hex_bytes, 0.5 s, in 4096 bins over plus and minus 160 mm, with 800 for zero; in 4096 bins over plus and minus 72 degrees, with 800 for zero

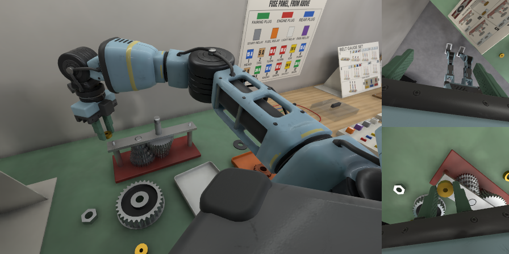R -262 335 435, 0 100 1, 31 -1 95, 28. L -415 96 -106, 0 100 0, 59 0 81, 110. Base. Head -54 36. Camera 494, 0 58 81, 100 0 0

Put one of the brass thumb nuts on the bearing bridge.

7C2805811800800800FEE800800800800800800000800800800800800
